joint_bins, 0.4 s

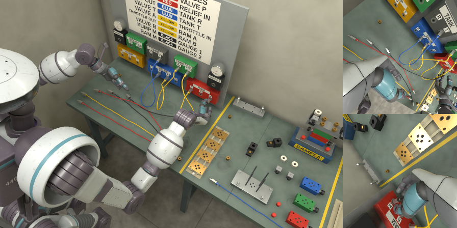R joints 32 7 6 106 8 -67 153, 809 -317 909, 97 22 -8, 0 -34 -94, 37, tips 21 29 153, 33 86 155, 9 87 154. L joints 50 43 -30 123 72 -83 124, 590 60 1022, -7 -93 -35, -40 -30 87, 16, tips 22 -33 153, 23 -84 155, 9 -55 92. Torso joints 501. Base. Camera -68 -651 2067, 50 32 -80, 56 -83 2

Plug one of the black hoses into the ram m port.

134 125 126 117 127 132 127 79 128 128 128 128 128 128 128 128 128 128 128 128 129 128 128 128 33 128 128 128 128 128 128 128 128 128 128 128 128 128
